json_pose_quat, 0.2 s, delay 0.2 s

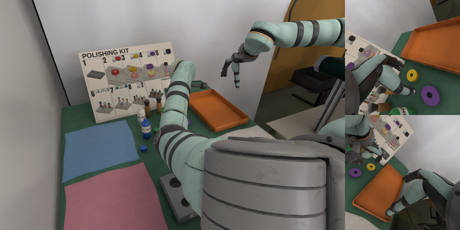R 576 -62 210, 0 0 -100, 100 0 0, 81, tips 13 -10 103, 18 89 104, 3 90 105. L 668 81 87, -1 0 -100, -94 33 0, 60, tips 12 -3 104, 18 -76 106, 3 -76 106. Base. Camera -11 349 532, 78 -24 -58, -30 -95 0
{"right": {"position": [0.576, -0.062, 0.210], "rotation": [0.001, -0.707, -0.707, 0.001], "gripper": 0.081, "thumb": [0.013, -0.010, 0.103], "index": [0.018, 0.089, 0.104], "middle": [0.003, 0.090, 0.105]}, "left": {"position": [0.668, 0.081, 0.087], "rotation": [0.004, 0.578, -0.816, 0.000], "gripper": 0.060, "thumb": [0.012, -0.003, 0.104], "index": [0.018, -0.076, 0.106], "middle": [0.003, -0.076, 0.106]}, "base": [0.000, 0.000, 0.000]}

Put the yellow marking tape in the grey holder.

{"right": {"position": [0.577, -0.062, 0.210]}, "left": {"position": [0.702, 0.075, 0.057], "rotation": [0.000, 0.605, -0.796, 0.002]}}
